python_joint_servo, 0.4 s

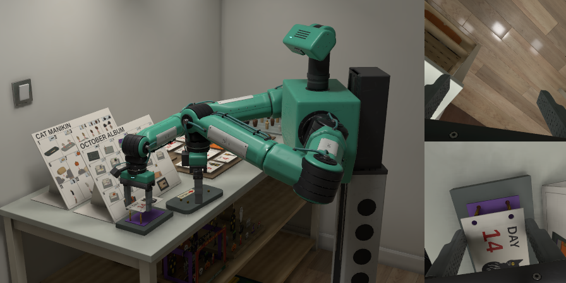R joints 82 -5 -84 57 -101 91 3, 659 126 79, 0 1 -100, 85 -52 0, 73. L joints 110 77 -93 118 102 -102 43, 457 407 252, 0 0 -100, 0 100 0, 110. Torso joints 583. Base. Camera 453 1839 876, -2 -95 -32, -100 2 0
right.servo_j([1.425, -0.091, -1.467, 0.997, -1.756, 1.580, 0.053])
right.gripper.move(0.073)
left.servo_j([1.920, 1.340, -1.623, 2.065, 1.779, -1.784, 0.745])
left.gripper.move(0.110)
torso.move(0.583)
base.move(0.000, 0.000, 0.000)

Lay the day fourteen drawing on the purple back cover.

right.servo_j([1.410, -0.097, -1.478, 0.981, -1.766, 1.561, 0.046])
right.gripper.move(0.069)
